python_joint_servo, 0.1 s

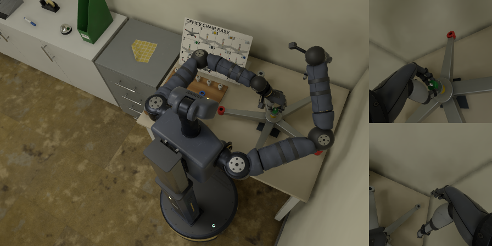R joints 107 39 -70 81 -107 95 -141, 621 -220 1175, 0 0 -100, 100 0 0, 96, tips 15 -12 123, 21 106 124, 4 106 125, -13 107 122, -28 104 102. L joints 91 7 -91 92 72 -58 34, 490 -160 930, 0 0 -100, -54 84 0, 18, tips 20 -30 124, 23 -65 126, 3 -61 125, -9 -41 58, -21 -40 53. Torso joints 620. Base. Camera -302 -423 2300, 29 37 -88, 65 -76 -11
right.servo_j([1.860, 0.674, -1.213, 1.422, -1.864, 1.652, -2.455])
right.gripper.move(0.096)
right.move_thumb(0.015, -0.012, 0.123)
right.move_index(0.021, 0.106, 0.124)
right.move_middle(0.004, 0.106, 0.125)
right.move_ring(-0.013, 0.107, 0.122)
right.move_little(-0.028, 0.104, 0.102)
left.servo_j([1.596, 0.116, -1.581, 1.604, 1.257, -1.004, 0.587])
left.gripper.move(0.018)
left.move_thumb(0.020, -0.030, 0.124)
left.move_index(0.023, -0.065, 0.126)
left.move_middle(0.003, -0.061, 0.125)
left.move_ring(-0.009, -0.041, 0.058)
left.move_little(-0.021, -0.040, 0.053)
torso.move(0.620)
base.move(0.000, 0.000, 0.000)

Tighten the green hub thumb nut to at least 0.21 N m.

right.servo_j([1.859, 0.676, -1.213, 1.427, -1.864, 1.653, -2.453])
left.servo_j([1.567, 0.126, -1.548, 1.551, 1.410, -0.968, 0.263])
left.gripper.move(0.003)
left.move_thumb(0.018, -0.068, 0.106)
left.move_index(0.020, -0.040, 0.117)
left.move_middle(0.005, -0.044, 0.116)
left.move_ring(-0.010, -0.042, 0.057)
base.move(0.000, 0.000, -0.001)
